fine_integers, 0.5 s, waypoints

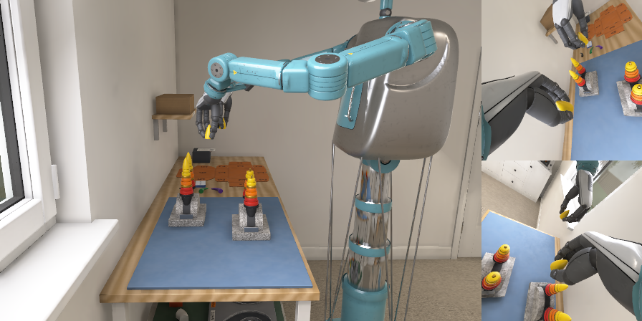R 544 -51 388, 0 0 -100, 48 88 0, 17, tips 16 31 124, 24 64 125, 6 62 125. L 581 144 386, 0 0 -100, -58 81 0, 16, tips 14 -28 124, 23 -59 126, 6 -59 125. Base. Camera 514 1286 573, -3 -97 -23, -100 2 1
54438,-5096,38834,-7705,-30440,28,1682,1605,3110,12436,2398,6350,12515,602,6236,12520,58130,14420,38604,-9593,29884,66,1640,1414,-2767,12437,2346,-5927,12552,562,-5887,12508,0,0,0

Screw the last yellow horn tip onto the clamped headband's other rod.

54524,-5115,40656,-7713,-30444,36,222,1728,4227,12128,2299,5770,12341,565,5641,12292,58114,14449,40440,-9620,29962,112,111,1661,-4236,12062,2171,-4960,12227,553,-5368,12289,-1,-3,0
